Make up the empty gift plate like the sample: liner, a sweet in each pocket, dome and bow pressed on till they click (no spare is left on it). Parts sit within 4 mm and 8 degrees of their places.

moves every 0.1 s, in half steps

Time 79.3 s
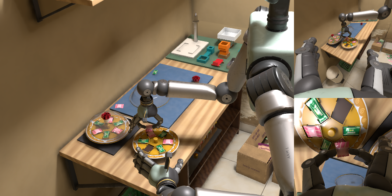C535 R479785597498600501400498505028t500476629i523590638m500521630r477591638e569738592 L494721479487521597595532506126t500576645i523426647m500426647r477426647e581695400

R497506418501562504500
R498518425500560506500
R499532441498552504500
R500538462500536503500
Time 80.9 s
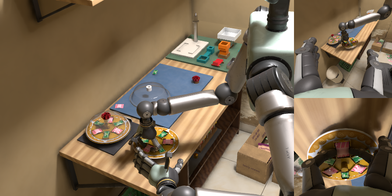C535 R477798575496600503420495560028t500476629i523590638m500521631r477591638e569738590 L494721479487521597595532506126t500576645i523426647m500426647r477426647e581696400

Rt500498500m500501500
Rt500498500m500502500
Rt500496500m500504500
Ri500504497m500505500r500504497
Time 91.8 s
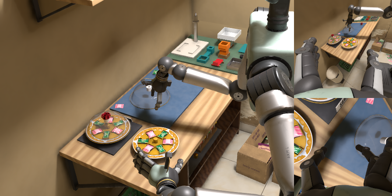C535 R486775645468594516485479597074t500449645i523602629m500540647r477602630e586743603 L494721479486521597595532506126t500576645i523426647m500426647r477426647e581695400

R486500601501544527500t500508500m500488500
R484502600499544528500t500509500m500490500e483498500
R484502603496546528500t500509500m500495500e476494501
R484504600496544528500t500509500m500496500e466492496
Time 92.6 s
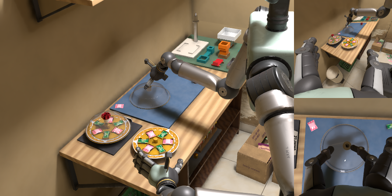C535 R479778687451579536549490587043t500466645i523602629m500526646r477602630e573739603 L494721479487521597595532506126t500576645i523426647m500426647r477426647e581695400

R496512534t500502500i500501500m500501500r500500499
R500508514501502501500i500501499m500501500r500501499
Rt500504499i500498502m500498499r500499501
Rt500503500i500501500m500502501r500501499
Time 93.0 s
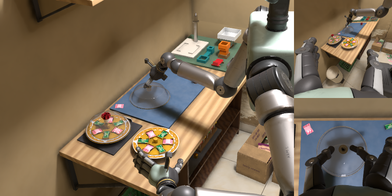C535 R479779690451579537550491586039t500468645i523601630m500525646r477601630e571738605 L494721479487521597595532506126t500576645i523426647m500426647r477426647e581695400

Rr500501499
Rm500503501
hold
R501502501
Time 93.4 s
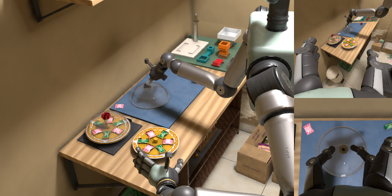C535 R478779689451579537550491586040t500470645i523601631m500528647r477602629e571738604 L494721479487521597595532506126t500576645i523426647m500426647r477426647e581695400

R503508503i500502498
R504516504
R504524504
R503530503
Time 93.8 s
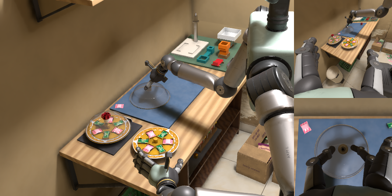C535 R479783690451579537550491586040t500470645i523601631m500528647r477602629e571738604 L494721479487521597595532506126t500576645i523426647m500426647r477426647e581695400

R503524503
R501516501
R501508501
R503502500
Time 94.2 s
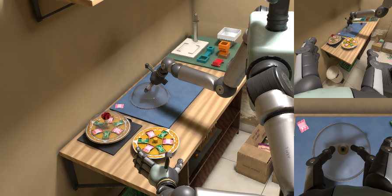C535 R479787690451578538550491586040t500470645i523601631m500528647r477602629e571738605 L494721479487521597595532506126t500576645i523426647m500426647r477426647e581695400

hold
Rt500502500i500502498m500498500
Rt500505500m500494500
Rt500505500
Rt500505500m500494500
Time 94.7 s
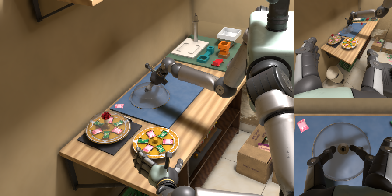C535 R479787690451579537550491586033t500473645i523600631m500524647r477602629e571738604 L494721479487521597595532506126t500576645i523426647m500426647r477426647e581695400

Rt500505500m500494500
Rt500505500m500494500
Rt500501500m500498500
Rt500506498i500501499m500490496r500498502
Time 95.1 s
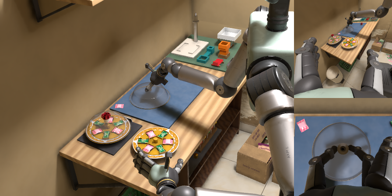C535 R479787690451578537550491586027t500476645i523600631m500521647r477602629e571738604 L494721479487521597595532506126t500576645i523426647m500426647r477426647e581695400

Rt500512496i500498502m500481492r500495504
Rt500516494i500495504m500475489r500494505
Rt500516494i500493505m500477490r500494505
Rt500516494i500493505m500477490r500494505
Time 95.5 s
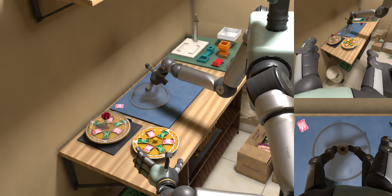C535 R479787690451579537550491586023t500478645i523594636m500519646r477596634e571738604 L494721479487521597595532506126t500576645i523426647m500426647r477426647e581695400

Rt500516494i500493505r500493505
Ri500493504r500493504
Ri500493504r500493504
R501496501i500495503r500493504
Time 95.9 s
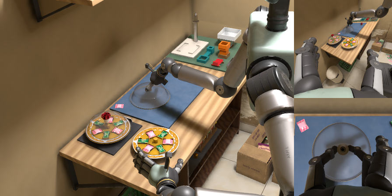C535 R479787690451579537550491586023t500478644i523586641m500519646r477588640e571738604 L494721479487521597595532506126t500576645i523426647m500426647r477426647e581695400

R501480499i500494503r500493504
R503462489r500493504
R505452459500496500500r500493503
R509450428500492500500i500497501
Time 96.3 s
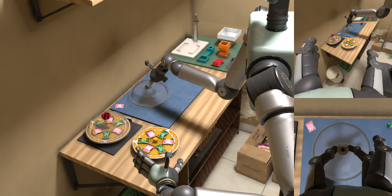C535 R479779684450579537549491587023t500478644i523581644m500519646r477579644e572739602 L494721479487521597595532506126t500576645i523426647m500426647r477426647e581695400

R510456400500490500500
R512462384500490500500e556520461
R512472382500488500500
R512478382500488500500
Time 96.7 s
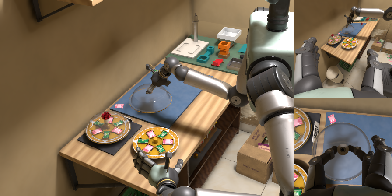C535 R481771658447578533541490591023t500478644i523578645m500519646r477577645e584743593 L494721479487521597595532506126t500576645i523426647m500426647r477426647e581696400

R511480380500488500500
R512484379500488500500
R512486379500488500500
R511490377500488500500e536502543
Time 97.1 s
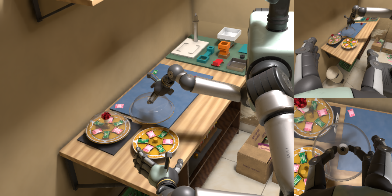C535 R483768631444578528533490594023t500478644i523578645m500519646r477577645e596745594 L494721479487521597595532506126t500576645i523426647m500426647r477426647e581696400

R511494380500488500500
R512498382499488499500
R511502380499488499500
R510508383500488500500
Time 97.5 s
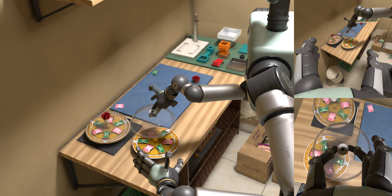C535 R485768604442578523525490596023t500478644i523578645m500519646r477577645e597744604 L494721479487521597595532506126t500576645i523426647m500426647r477426647e581695400

R510520394500488500500e482500492
R510530411500490500500e497502473
R507534446e512504469
R503532477e519502477
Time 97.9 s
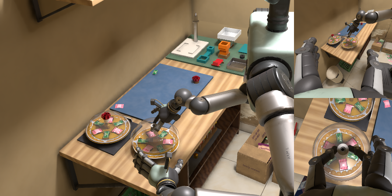C535 R486774588441578520520490598023t500478644i523578645m500519646r477577645e596745600 L494721478487521597595532506126t500576645i523426647m500426647r477426647e581696400

R503520494
R503506503
R503500503
hold
hold
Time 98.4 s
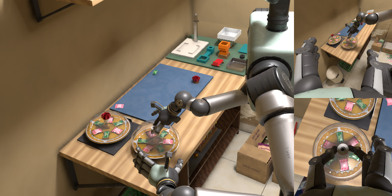C535 R486777587441578520520490598023t500478644i523578645m500519646r477577645e598745598 L494721479487521597595532506126t500576645i523426647m500426647r477426647e581696400

hold
R506508500
R507516499
R506518500
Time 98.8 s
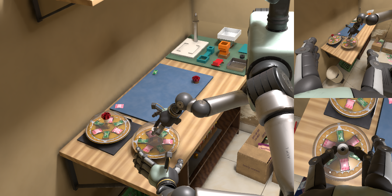C535 R487779587441578520519490598023t500478644i523578645m500519646r477577645e600745598 L494721479487521597595532506126t500576645i523426647m500426647r477426647e581696400

R503514503
R501514504
R501510504
R501506504
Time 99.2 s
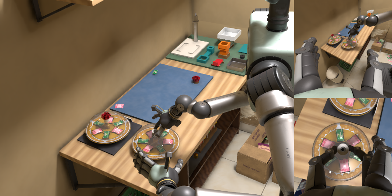C535 R487782587441578520520490598023t500478644i523578645m500519646r477577645e602745597 L494721479487521597595532506126t500576645i523426647m500426647r477426647e581696400

hold
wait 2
R501502501
R501508501
R504512502
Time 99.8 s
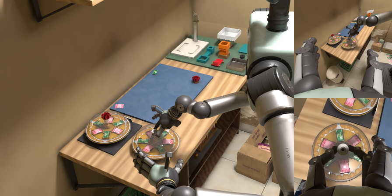C535 R486782587440578520520491598023t500478644i523578645m500519646r477577645e602745596 L494721479487521597595532506126t500576645i523426647m500426647r477426647e581696400

R504518502
R504522502
R504526504
R504528504
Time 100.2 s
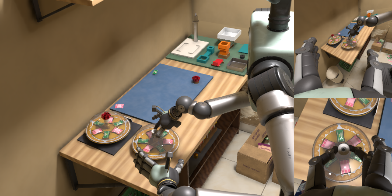C535 R486783587439577519520491598023t500479643i523578645m500520646r477578644e603745595 L494720478487521597594532506126t500576645i523426647m500426647r477426647e580695400

R504530504
R504532504
hold
hold
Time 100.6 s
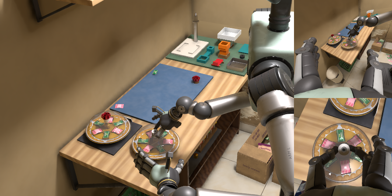C535 R486783587439577519520491598023t500480643i523578645m500521646r477579644e604745595 L494720478486521597594532506126t500576645i523426647m500426647r477426647e580695400

R505530506
hold
R505532506
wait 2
R501502504
R504502504t500510497i500499500m500480493r500499501
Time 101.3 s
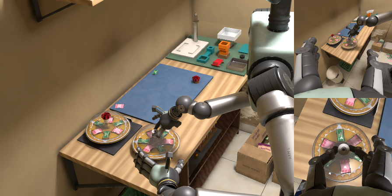C535 R486783587440578519520491598023t500479643i523578645m500520646r477578644e603745595 L494721479486521597594532506126t500576645i523426647m500426647r477426647e580696400

Rt500504499i500499500m500493498
Rt500500499i500501500m500501500r500501499
Ri500501500m500501500r500501499
R504504504t500500499m500501500
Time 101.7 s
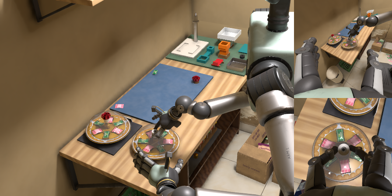C535 R486783587441578519519491598026t500478643i523579645m500522647r477579644e603745595 L494721479487521597595532506126t500576645i523426647m500426647r477426647e580696400

Rt500499500m500501500
Rt500497501i500501499m500503500r500502499
Rt500496501m500504500
Rt500495501m500503500
Rt500495501
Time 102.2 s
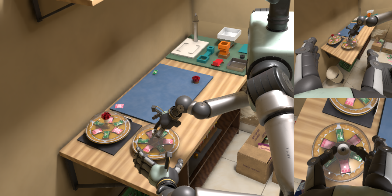C535 R486783587441578519520491598031t500477643i523579644m500526647r477581643e603745596 L494720479487521597595532506126t500576645i523426647m500426647r477426647e580696400

R504500502t500495501
R504484504t500489502i500511495m500504500r500509496
R505466511t500483502i500515491m500508500r500511494
R519456540501506499500i500513492m500510500r500515491
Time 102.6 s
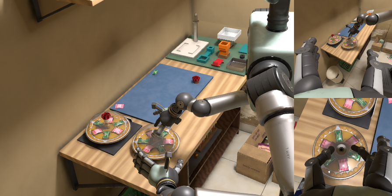C535 R487778589441578520520490597048t500465645i523591638m500531647r477589639e602745597 L494721479487521597595532506126t500576645i523426647m500426647r477426647e580696400

R535456575501512499500t500493500i500512491r500513491e497496549
R545468600501516499500t500498500r500510493e518494557
R551482612500520500500i500507495r500506495e537492548
R553490615500522500500i500504497e550492535
